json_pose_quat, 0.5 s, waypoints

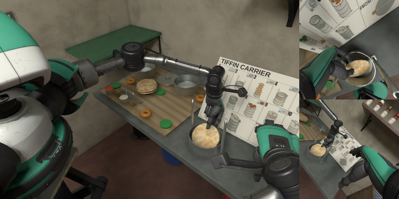R 651 38 278, 8 38 -92, 20 90 39, 96, tips 15 -12 123, 21 106 124, 4 106 125, -13 107 122, -28 104 102. L 570 315 87, -34 -50 -80, -45 -66 60, 16, tips 14 -31 124, 24 -62 125, 6 -62 125, -10 -40 58, -22 -40 53. Base. Camera 483 -313 706, -19 78 -60, 98 16 -10
{"right": {"position": [0.651, 0.038, 0.278], "rotation": [0.021, 0.105, 0.975, 0.196], "gripper": 0.096, "thumb": [0.015, -0.012, 0.123], "index": [0.021, 0.106, 0.124], "middle": [0.004, 0.106, 0.125], "ring": [-0.013, 0.107, 0.122], "little": [-0.028, 0.104, 0.102]}, "left": {"position": [0.570, 0.315, 0.087], "rotation": [0.303, 0.906, -0.280, -0.095], "gripper": 0.016, "thumb": [0.014, -0.031, 0.124], "index": [0.024, -0.062, 0.125], "middle": [0.006, -0.062, 0.125], "ring": [-0.010, -0.040, 0.058], "little": [-0.022, -0.040, 0.053]}, "base": [0.000, 0.000, 0.000]}

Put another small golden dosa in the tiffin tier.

{"left": {"position": [0.581, 0.331, 0.088], "rotation": [0.338, 0.893, -0.276, -0.107], "gripper": 0.017, "thumb": [0.015, -0.030, 0.124], "ring": [-0.010, -0.040, 0.065], "little": [-0.022, -0.039, 0.059]}, "base": [0.000, 0.000, -0.001]}
